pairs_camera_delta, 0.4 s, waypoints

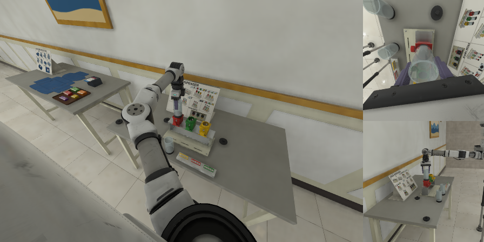R -24 -104 778, 0 72 69, 23 -67 70, 57. Base. Head 27 44. Camera 721, 0 -72 -69

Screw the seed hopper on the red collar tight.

position x=+0 y=-1 z=+0 rotation rx=+0.0 ry=+38.4 rz=+36.6 grip=-9 | base forward=+0 left=+0 turn_left=+0.0
